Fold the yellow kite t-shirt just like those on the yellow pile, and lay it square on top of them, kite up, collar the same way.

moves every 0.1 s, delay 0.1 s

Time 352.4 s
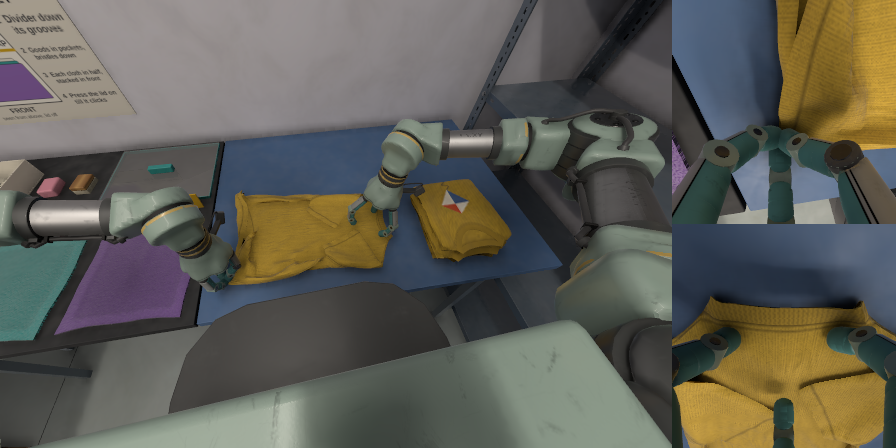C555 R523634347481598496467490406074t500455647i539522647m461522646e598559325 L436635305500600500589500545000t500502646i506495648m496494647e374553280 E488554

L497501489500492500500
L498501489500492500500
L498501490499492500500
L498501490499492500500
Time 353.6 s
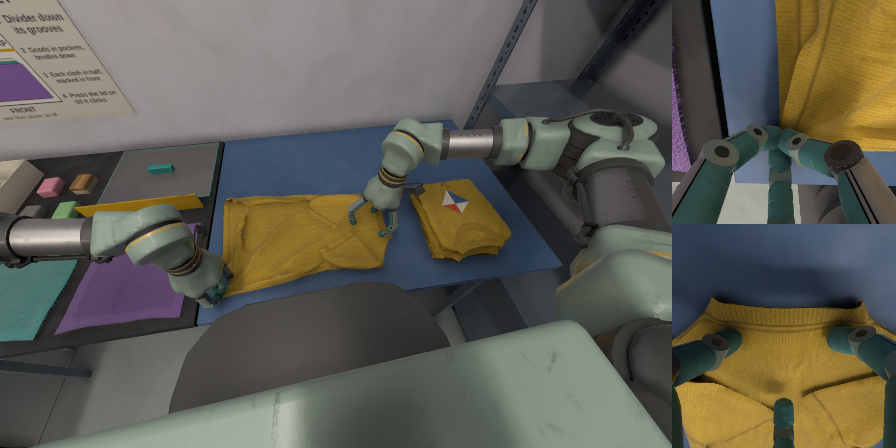C555 R523634347481598496467490406074t500456647i539522647m461522646e598559325 L435635297500600501575500566000t500502646i506495648m496494647e371556275 E488554

L500501493500495500500
hold
hold
Ri500501500
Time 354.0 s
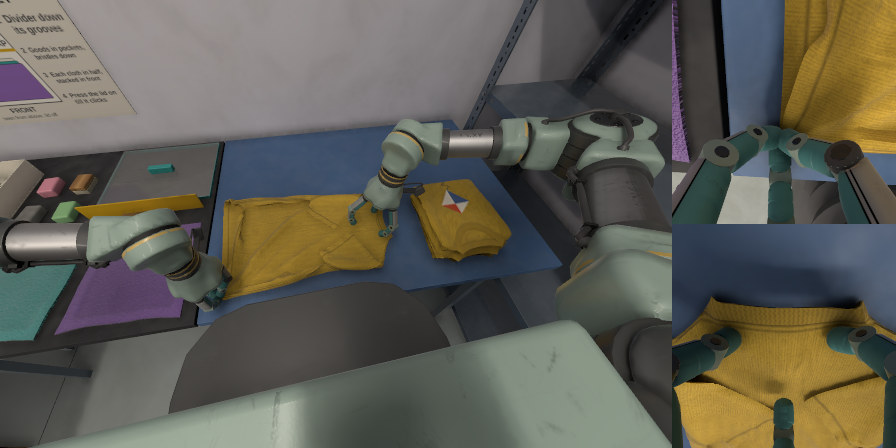C555 R523634347481598496467490406074t500455647i539522647m461522646e598559325 L435635296500600501571500570000t500502646i506495648m496494647e370557274 E488554

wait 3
R499495499500501499500
R499492499500502499500i500499500
R497488499500502498500
R496486500500503498500
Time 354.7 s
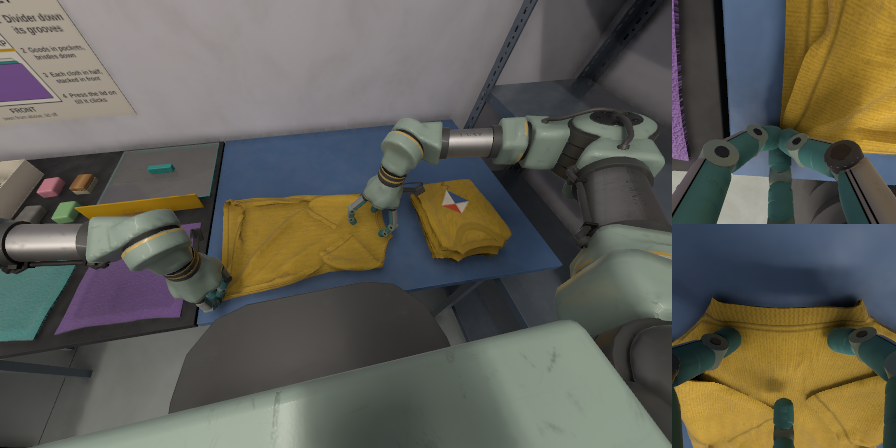C555 R523633347482598496466490406074t500455647i539523647m461522646e597559326 L435635295500600501571500570000t500502646i506495648m496494647e370557274 E488554

R494485501500503498500
R492485501500504498500t500501500i499500500m501500500
R488486502500504497500t500505499i494497499m505497499
R485488503500505497500t500503500i498499500m502499500
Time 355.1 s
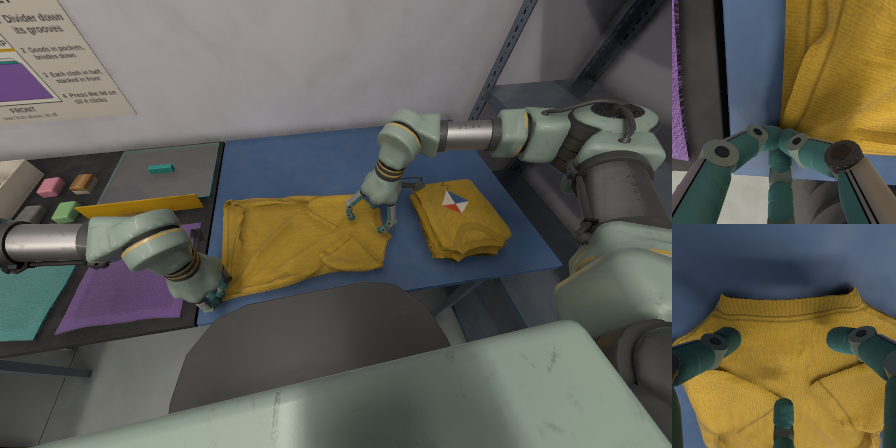C555 R521629347484599497463491408074t500455647i539522647m461522646e596556327 L435635295500600501571500570000t500502646i506495648m496494647e370557274 E488554

R481490504501505496500t500505499i494496499m506496499
R479492505501505496500t500500501i499500500m500500501
R477494505501505496500t500500501i500500501m500500501
R476496505500505497500t500500501i500500501m500500501
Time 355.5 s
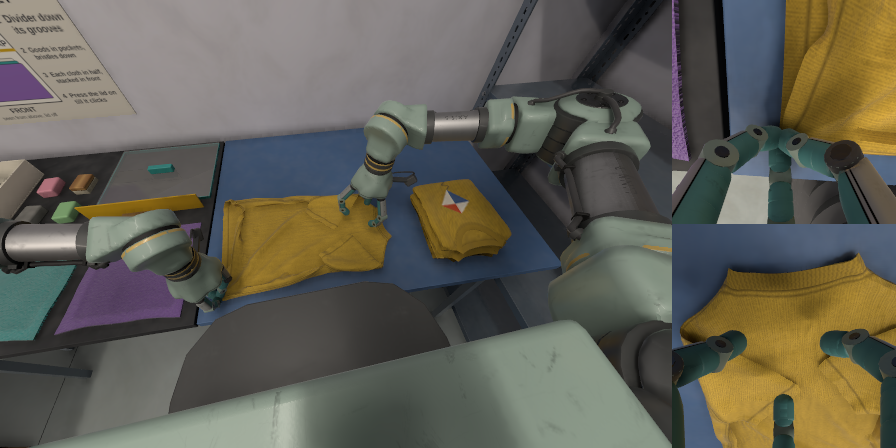C555 R517626348487599498458492409064t500460646i534520646m466520646e589554330 L435635295500600501571500570000t500502646i506495648m496494647e370557274 E488554

R475498505500505497500m501500500
R475499505500505497500t500502500
R476500505501505497500t500505499i495497499m505497499
R478501505501505496500t500503499i498499500m502499500
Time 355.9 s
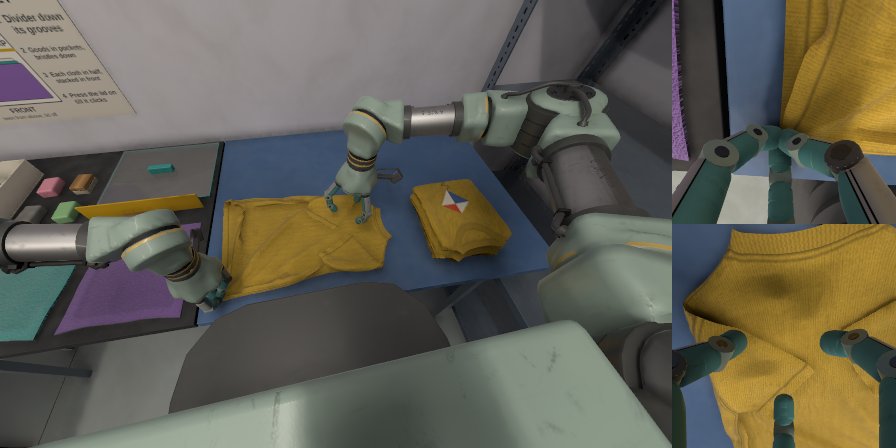C555 R509625350491600498453494412064t500460647i534520647m465520647e580554334 L435635295500600501571500570000t500502646i506495648m496494647e370557274 E488554

R479502505501505497500t500505499i495497499m505497499
R480502504500505497500t500500501i500499500m500500501
R481503504500505497500t500503499i496497499m504498499
R482503503500505497500t500500501i500500501m500500501
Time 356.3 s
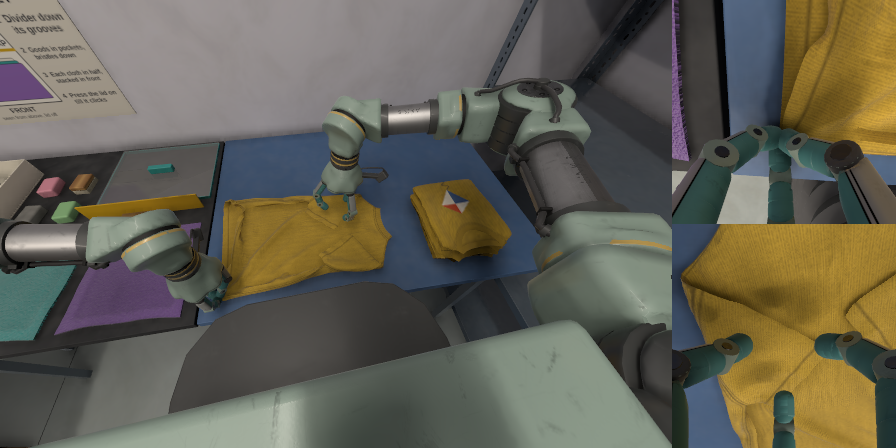C555 R501626352495600499447497415055t500465646i530517646m469518646e571554336 L435635295500600501571500570000t500502646i506495648m496494647e371557274 E488554

R484503503500504497500t500504499i496498499m504498499
R485503502500504498500t500502500i499500500m501499500
R487503502501503498500t500504499i495497499m505497499
R490502502501503498500t500500501i501501501m500500501
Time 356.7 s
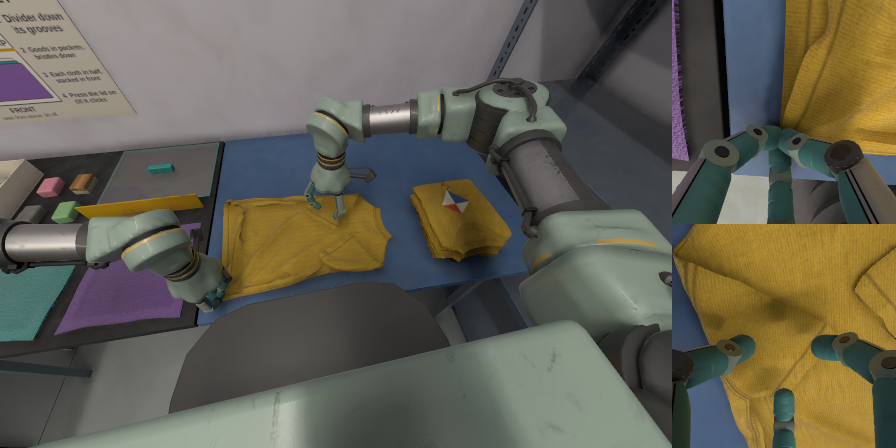C555 R496627354498600499443498418049t500467646i528516646m472516646e564554337 L435635295500600501571500570000t500502646i506495648m496494647e371557274 E488554

R493501501
hold
hold
hold
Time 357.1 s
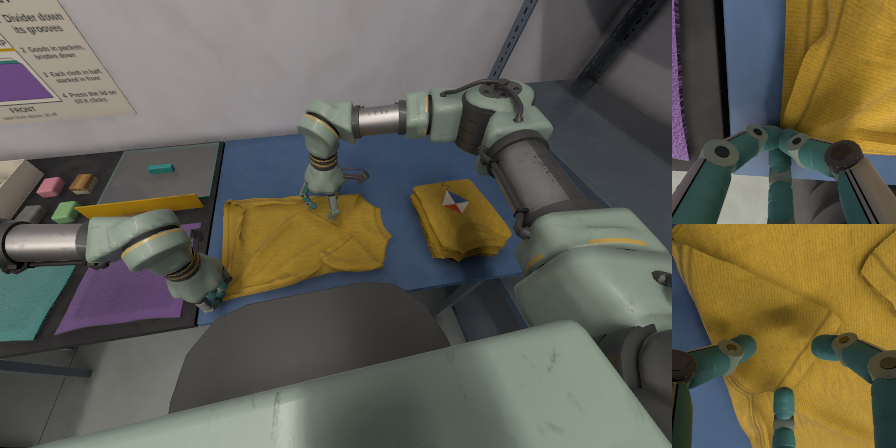C555 R493628354500600500441500419049t500467647i528516647m472516647e560554337 L435635295500600501571500570000t500502646i506495648m496494647e371557274 E488554

hold
R500500498
R500502498499500501500
R499504497
R499505497499500501500
R499506497499500501500
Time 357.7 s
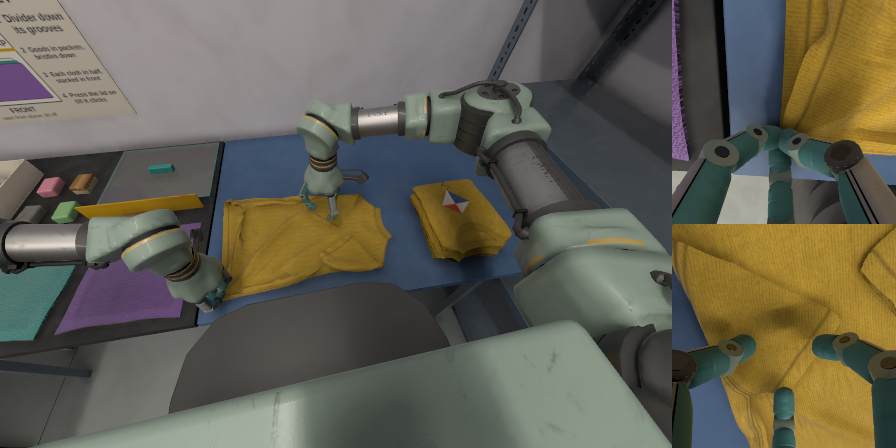C555 R493629354500600500441500419050t500467647i529517647m472516647e560555338 L435635295500600501571500570000t500502646i506495648m496494647e371557274 E488554

R499506497499500501500
R499505497499500501500
R499504497499500501500
hold
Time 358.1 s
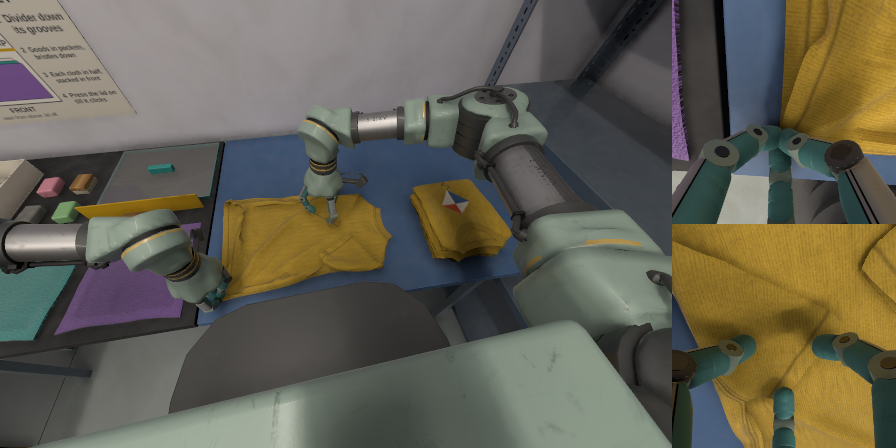C555 R492631353499600498441498419050t500467647i529517647m472516647e560557337 L435635295500600501571500570000t500502646i506495648m496494647e371557274 E488554

R500501498
hold
hold
hold
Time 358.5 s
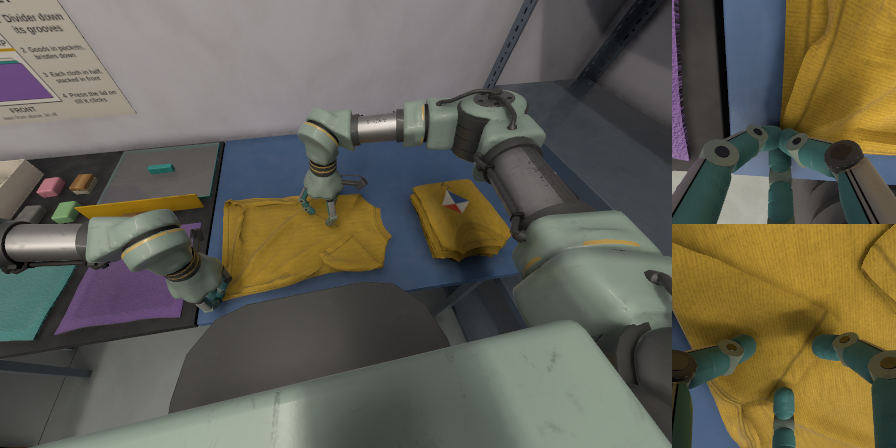C555 R492632353498600498441497419050t500467647i529517647m472516647e560558337 L435635295500600501571500570000t500502646i506495648m496494647e371557274 E488554

hold
R501500500
R500501500
R500502500
R500502499
R501502499
R501502499
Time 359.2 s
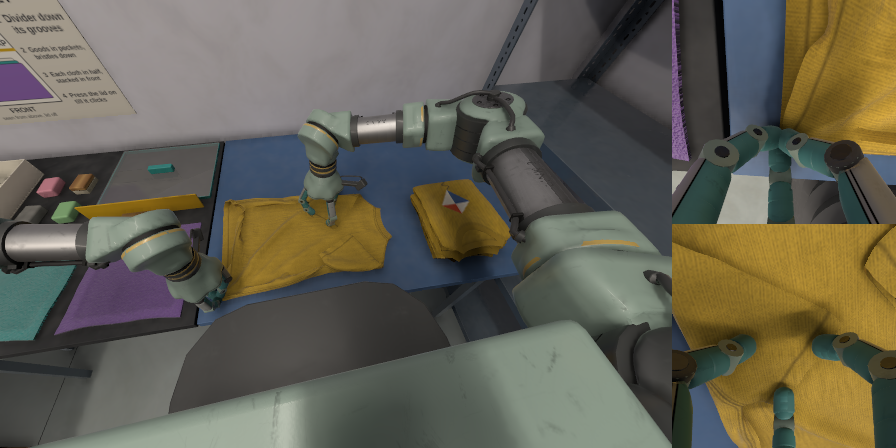C555 R492633353498600498441497419050t500467647i529517647m472516647e559558337 L435635295500600501571500570000t500502646i506495648m496494647e371557274 E488554

R501502499
R500502499
R500502499
R500502499
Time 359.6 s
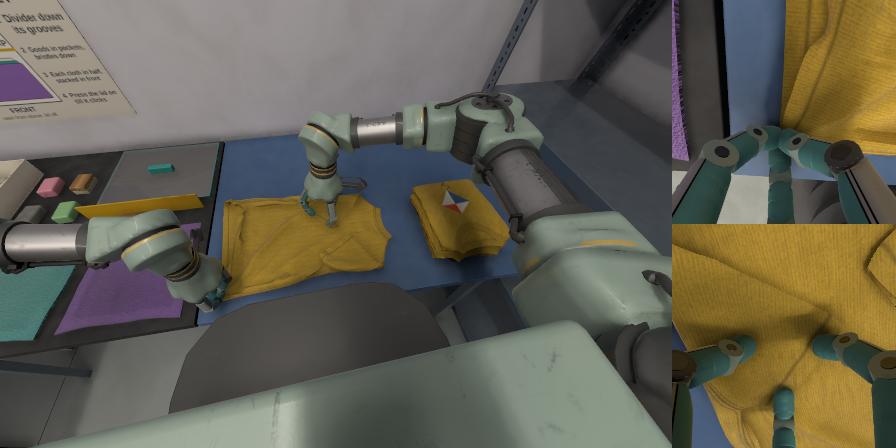C555 R492634353498600498441497419050t500467647i529517647m472516647e559559337 L435635295500600501571500570000t500502646i506495648m496494647e371557274 E488554

R501503499
R501499499t500500499 L501499499
hold
hold
Rt500499500m499501500
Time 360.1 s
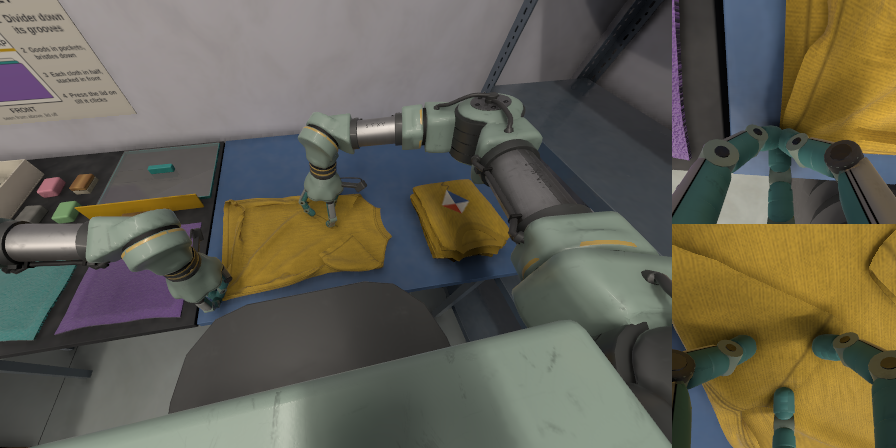C555 R492634353498600498441497419050t500467646i529517647m472516647e559559337 L435635295500600501571500570000t500502646i506495648m496494647e371557275 E488554

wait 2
Ri498499499m501499499
R502499500t500506499i490494497m510494497
R502499501t500516495i479488491m521488491
R503499502t500525490i471483484m530483484
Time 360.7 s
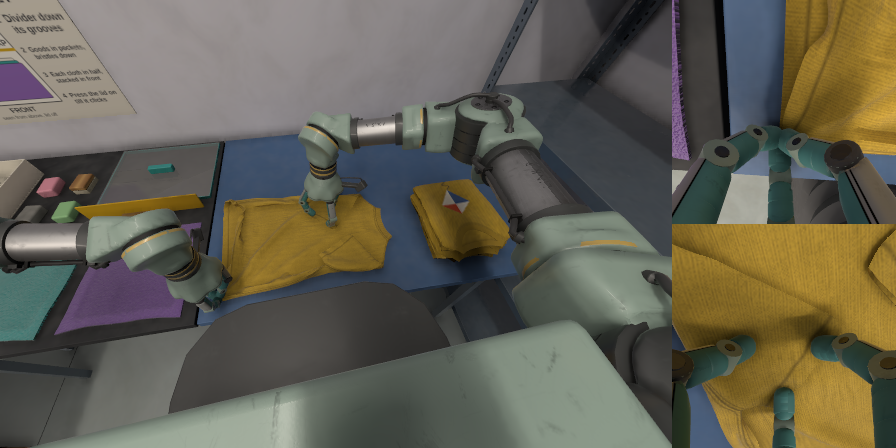C555 R492634353498600498441497419049t500467646i528516646m472516646e559559337 L435634295500600501571500570000t500502646i506495648m496493647e371557274 E488554

Rt500522490i475485485m525485485
R502498501t500512496i487493494m513492494
R502498501t500503501i493498500m507498500
R503498501t500501502i496500501m504500501
